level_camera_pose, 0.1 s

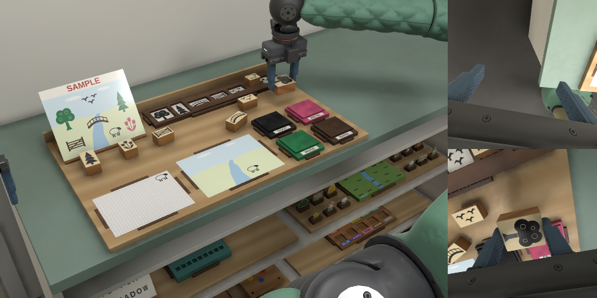R 150 633 1148, 0 100 0, 90 0 44, 56. L -430 570 604, 0 100 0, 90 0 43, 110. Base. Camera 719, -1 60 80, 100 1 0
R537658537500600500590500544056 L392642401500600500590500543110 B500500500

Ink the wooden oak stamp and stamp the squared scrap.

R539656524500600500589500546046
